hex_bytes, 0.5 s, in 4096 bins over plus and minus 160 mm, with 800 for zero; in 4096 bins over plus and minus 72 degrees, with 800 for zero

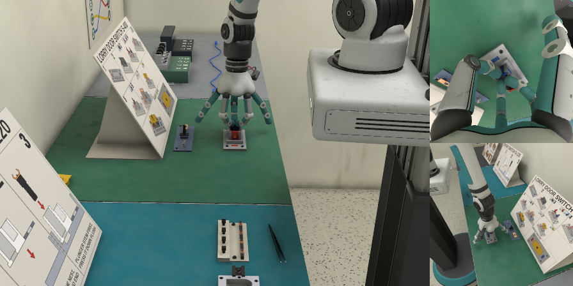R 60 582 1355, -1 100 -7, 2 -7 -100, 12, tips 0 -14 133, 94 -30 142, 8 11 133, -9 11 133, -98 -32 141. Camera 1442, 1 43 90, 100 -1 0

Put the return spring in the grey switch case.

7F38077AC7FF7FF816E558007ED7FA8D27B576B80D80B7FA7FF80F7F67697C9775
